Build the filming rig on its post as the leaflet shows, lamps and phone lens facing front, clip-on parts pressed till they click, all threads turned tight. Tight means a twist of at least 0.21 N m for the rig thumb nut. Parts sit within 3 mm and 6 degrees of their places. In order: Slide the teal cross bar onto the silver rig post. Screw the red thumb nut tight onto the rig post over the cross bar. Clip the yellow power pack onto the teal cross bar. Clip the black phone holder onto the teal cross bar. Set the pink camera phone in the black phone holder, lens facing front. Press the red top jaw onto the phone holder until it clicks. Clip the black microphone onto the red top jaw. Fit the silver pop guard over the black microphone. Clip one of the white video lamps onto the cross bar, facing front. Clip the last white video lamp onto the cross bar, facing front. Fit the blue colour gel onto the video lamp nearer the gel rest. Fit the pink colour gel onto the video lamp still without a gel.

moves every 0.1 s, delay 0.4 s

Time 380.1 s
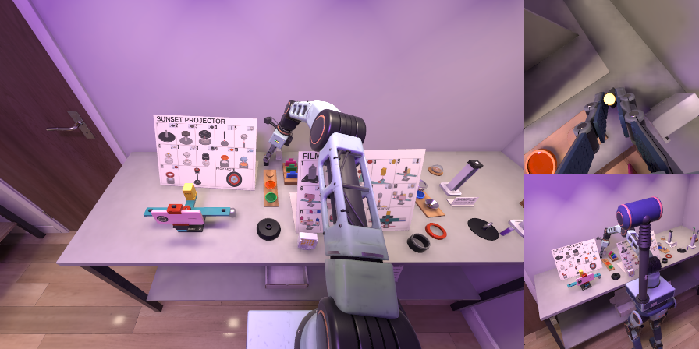C546 R505662435465593514538500592015e540565343 E500546

R510452490
R513449482499501500500
R508449471
R497453460499501500500
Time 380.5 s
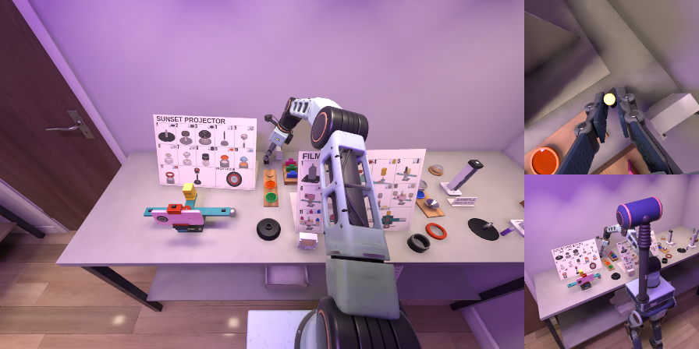C546 R506657434465593514538500592015e541563342 E500546

R488458454499502500500
R484463452
R481466451499501500500
R478468450499501500500
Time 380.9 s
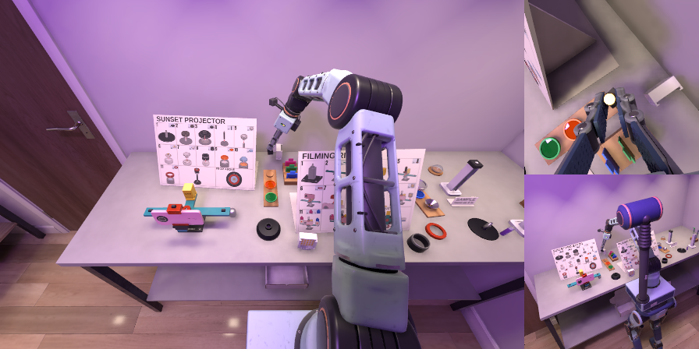C546 R509635425466593515540500592015e544545334 E500546

R472471449499501500500
R467475451498502500500
R461480453
R456485456499501500500
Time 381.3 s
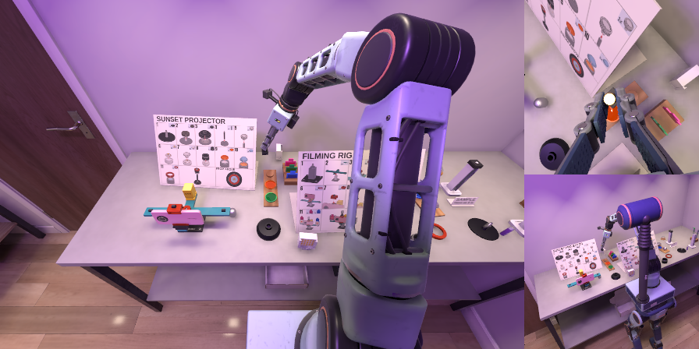C546 R502619403466593517543499590015e542522315 E500546

R452491460499502500500
R448494464
R445494469499501500500
R443494473
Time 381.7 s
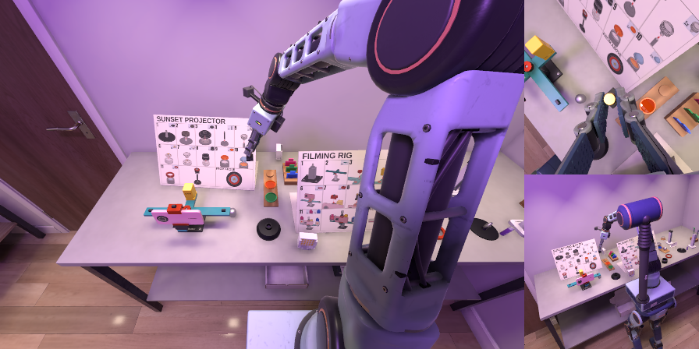C546 R488609382467593517545499589015e537509296 E500546

R445495473500501501500
R448496471500502501500
R457497468
R465499467
